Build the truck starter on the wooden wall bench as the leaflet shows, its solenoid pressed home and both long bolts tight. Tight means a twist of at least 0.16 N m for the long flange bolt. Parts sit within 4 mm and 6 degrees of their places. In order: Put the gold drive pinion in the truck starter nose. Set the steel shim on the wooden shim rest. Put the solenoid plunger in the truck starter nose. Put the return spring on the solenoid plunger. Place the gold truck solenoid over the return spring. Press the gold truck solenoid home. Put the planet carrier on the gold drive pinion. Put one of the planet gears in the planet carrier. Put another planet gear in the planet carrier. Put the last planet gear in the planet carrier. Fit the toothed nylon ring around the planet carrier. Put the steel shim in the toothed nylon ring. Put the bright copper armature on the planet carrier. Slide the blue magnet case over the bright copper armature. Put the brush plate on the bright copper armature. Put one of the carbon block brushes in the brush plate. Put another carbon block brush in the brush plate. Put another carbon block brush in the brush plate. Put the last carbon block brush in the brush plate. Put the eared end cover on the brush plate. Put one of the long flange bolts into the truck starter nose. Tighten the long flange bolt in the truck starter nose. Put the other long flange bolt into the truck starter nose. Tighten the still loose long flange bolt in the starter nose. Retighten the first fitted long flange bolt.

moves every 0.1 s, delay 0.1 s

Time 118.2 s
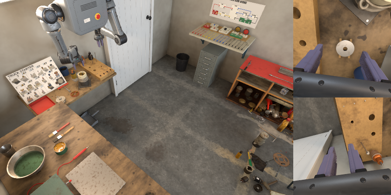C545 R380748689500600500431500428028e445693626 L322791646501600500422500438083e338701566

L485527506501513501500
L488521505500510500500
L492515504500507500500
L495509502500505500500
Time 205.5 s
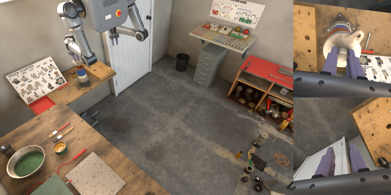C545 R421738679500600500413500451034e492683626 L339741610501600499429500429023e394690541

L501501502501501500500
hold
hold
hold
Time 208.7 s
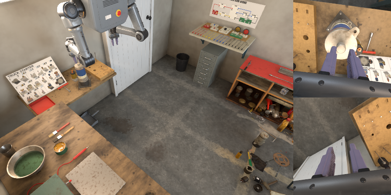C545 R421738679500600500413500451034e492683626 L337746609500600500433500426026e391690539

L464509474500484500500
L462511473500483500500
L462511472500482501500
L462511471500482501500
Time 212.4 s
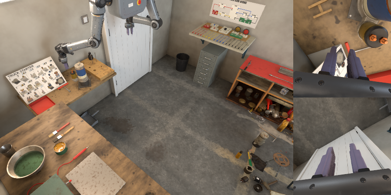C545 R460738745500600500413500451034e531683692 L309769626498600501532502405026e395689613

B512431500
B512432500
B511434500
B511437499
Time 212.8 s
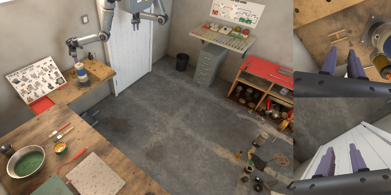C545 R474738768500600500413500451034e543683712 L323769649498600501532502405026e407689633

B511440499
B510445500
B509449500
B508454500
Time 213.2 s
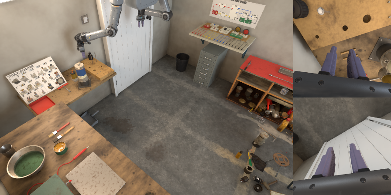C545 R488738791500600500413500451034e557683735 L336769672498600501532502405026e421689656

B507459500
B506465500
B505472500
B504479500
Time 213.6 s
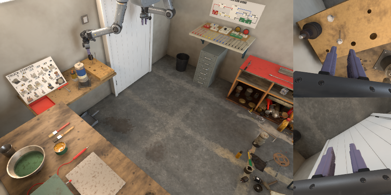C545 R498738807500600500413500451034e568683754 L346769688498600501532502405026e432689675

B503485500
B501492500
hold
hold
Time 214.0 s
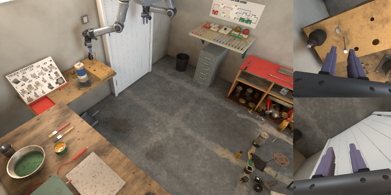C545 R500738811500600500413500451034e570683757 L348769692498600501532501405026e435689678

hold
hold
hold
hold
L499501497
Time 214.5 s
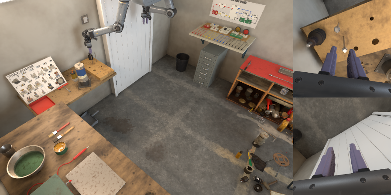C545 R500738811500600500413500451034e570683757 L348769691498600501532502405026e434689678

L499501494500499500500
L498501494
L499501496
hold
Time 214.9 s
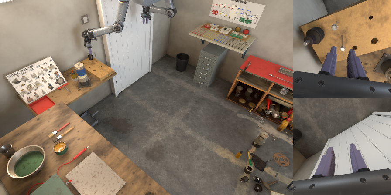C545 R500738811500600500413500451034e570683757 L347769689498600501533502405026e434689678

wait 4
L500500499
hold
hold
hold
L499507500501499500500
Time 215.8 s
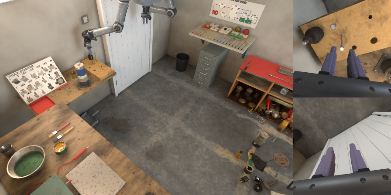C545 R500738811500600500413500451034e570683757 L347769689498600501533502405026e434689678

L499515500
L499514500501499501500
L500510500
L500505500
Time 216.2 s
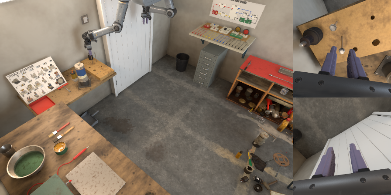C545 R500738811500600500413500451034e570683757 L347774689498600502534503406026e432688678

hold
hold
L500500500500500500474
hold
hold
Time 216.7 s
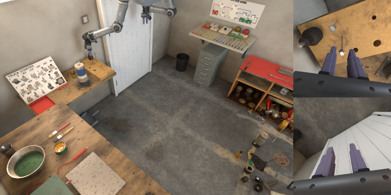C545 R500738811500600500413500451034e570683757 L347775689498600502534503406026e432688678

hold
hold
hold
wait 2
L500490500
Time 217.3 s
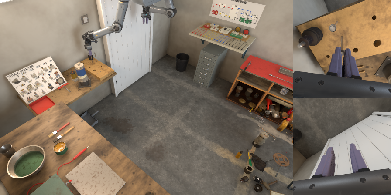C545 R500738811500600500413500451034e570683757 L347775689498600502534503406009e432688678

L500479499
L500474495500498499500
L499473489500496499500
L497471477500491500500
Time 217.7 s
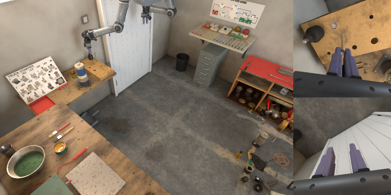C545 R500738811500600500413500451034e570683757 L347768688498600503535503406009e435689678

L495468465500485499500
L494467459500483499500
L492466459499483499500
L493466459499483499500
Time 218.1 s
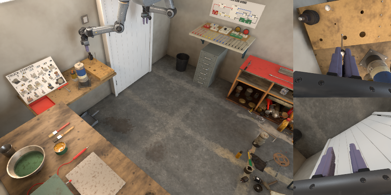C545 R500738811500600500413500451034e570683757 L345752672498600502555503417009e435689678

L492465459500482499500
L493465459500482499500
L493466459499483499500
L493466458499483500500
